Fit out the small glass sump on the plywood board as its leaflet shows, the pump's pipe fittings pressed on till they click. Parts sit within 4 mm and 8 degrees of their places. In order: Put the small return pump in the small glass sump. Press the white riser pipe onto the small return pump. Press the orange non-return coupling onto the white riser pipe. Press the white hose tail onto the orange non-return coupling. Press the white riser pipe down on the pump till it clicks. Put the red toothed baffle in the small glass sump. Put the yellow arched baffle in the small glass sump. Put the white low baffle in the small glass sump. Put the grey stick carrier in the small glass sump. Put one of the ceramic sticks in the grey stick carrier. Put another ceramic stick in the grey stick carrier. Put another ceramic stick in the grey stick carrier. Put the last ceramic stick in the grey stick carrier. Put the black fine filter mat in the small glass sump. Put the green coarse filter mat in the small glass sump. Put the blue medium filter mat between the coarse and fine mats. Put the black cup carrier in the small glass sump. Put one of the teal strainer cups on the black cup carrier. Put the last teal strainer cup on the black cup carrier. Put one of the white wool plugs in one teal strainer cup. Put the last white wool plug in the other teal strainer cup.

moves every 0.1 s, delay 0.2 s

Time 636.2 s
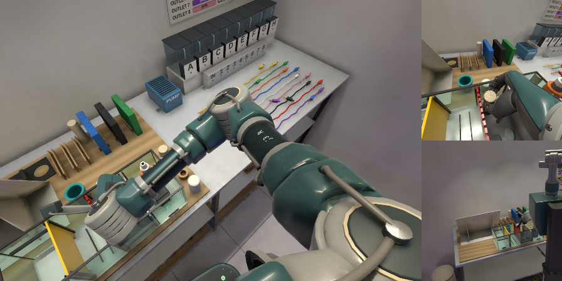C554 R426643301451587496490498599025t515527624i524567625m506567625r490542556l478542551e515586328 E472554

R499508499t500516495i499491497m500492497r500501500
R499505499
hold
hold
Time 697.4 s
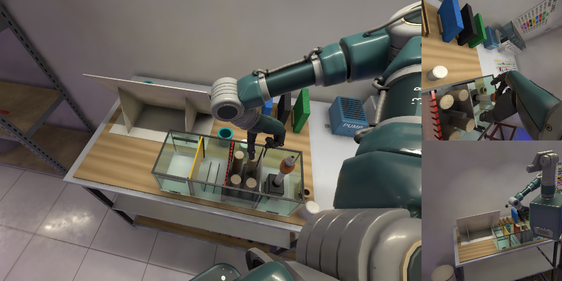C554 R540625332516593468590499544063t515494624i518601625m506544586r490540566l479539560e581543324 E472554

Rm500500495
Rm500500497
R502499503501501500500t500511502i500495502
R506499511502502501500t500517502i500489502
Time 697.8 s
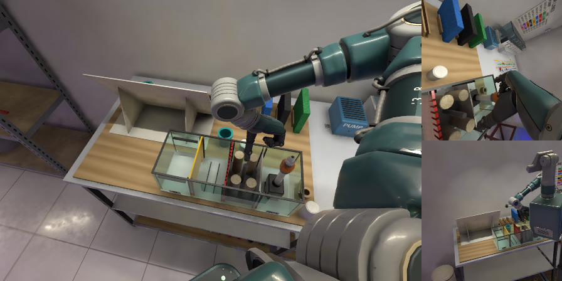C554 R540625332516593468590499544072t515488623i515606624m506543575r490540566l479539560e581543324 E472554

R512499520504504502500t500515501i500489501
R517498528506507502500t500511500i500488500
R520497534507509503500t500510500i500489500
R522497539509511503500t500513500i500488500
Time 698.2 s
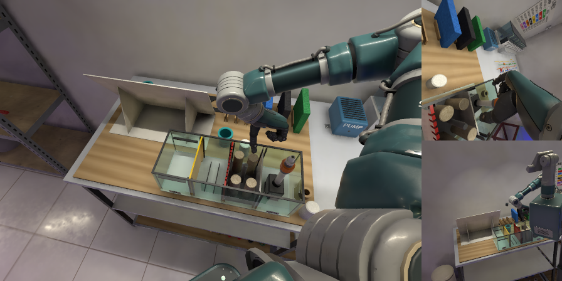C554 R545625340512595472592499539048t515505625i515592625m506543574r490540566l479539560e586544321 E472554

R523498540511513503500t500511500i500489500
R523498539512513503500t500498500
R523497538512513502500t500503499i500496499m500500499r500500499l500500499
R522497537512514502500t500500499i500498500m501500500r500500499l501500500
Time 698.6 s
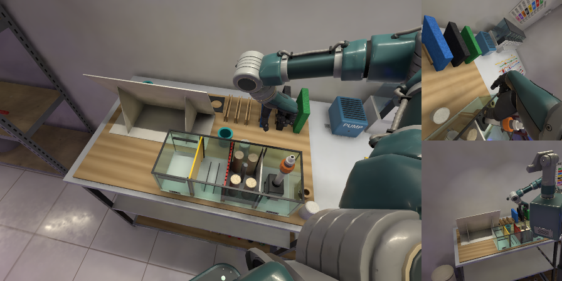C554 R554625357504599484598500522030t515517625i515578626m506543574r490540566l479539560e591546317 E472554

R522498537512514501500t500504500i499497500r500501500
R521498537512513500500t500502500i500497500r500500501
R522498539512513500500t501510499i501490499m500500498r500500498l500501498e494507506
R523500540511513500500t500501500i500499500m499500500r500499500l499500500e491507508
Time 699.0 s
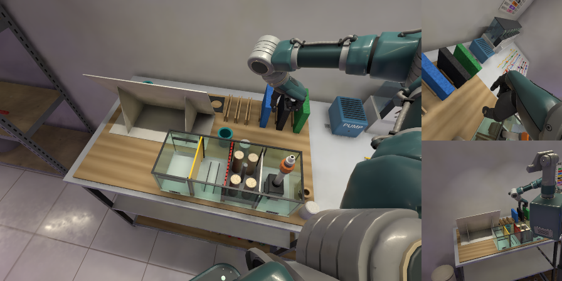C554 R564624374500600500600500502026t515518624i515574625m507543574r490540566l479539560e591547317 E472554

R521506537510512499500e487508511
R517513531509510499500r500500501l500500501e484508513
R511519521507507499500t500499500e485507511
R506521510505504499500
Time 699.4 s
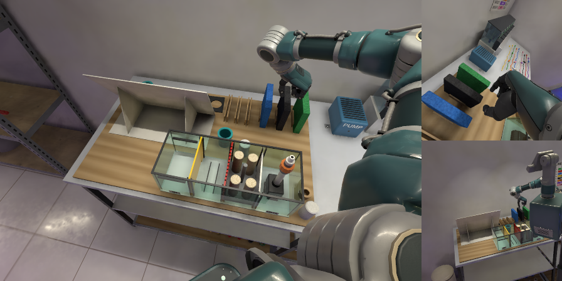C554 R573627391502599513599500484024t515520624i515573625m506543574r490540566l478539559e586550321 E472554

R502518502503503499500
R500513499
R499507499
hold
